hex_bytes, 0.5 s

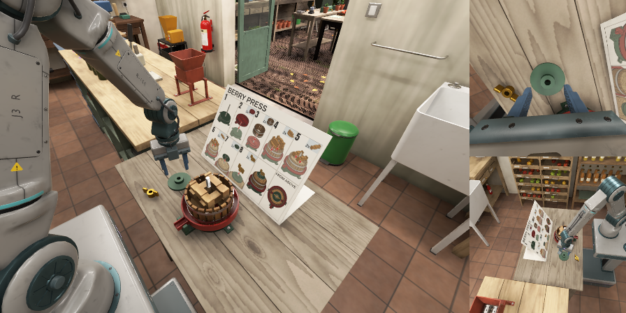R -200 512 506, 0 100 -1, 92 0 39, 58. Base. Camera 582, 0 67 74, 100 0 0

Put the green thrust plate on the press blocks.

80B7FD8BC7F581180F78E800800800
